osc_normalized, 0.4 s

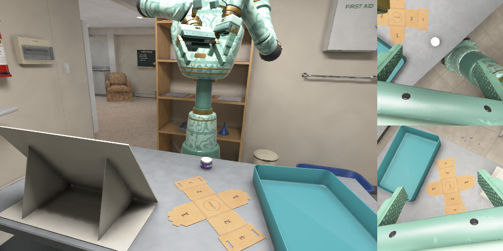R 591 127 448, 49 46 -74, 69 -72 0, 110. L 416 136 481, 18 -26 -95, -81 -58 0, 110. Base. Camera 1225 258 441, -92 -26 -29, -28 96 3

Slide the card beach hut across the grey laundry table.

[0.000, -0.004, 0.000, 0.000, 0.000, 0.000, -1.00, 0.000, -0.004, 0.000, 0.000, 0.000, 0.000, -1.00, 0.001, -0.003, -0.001]
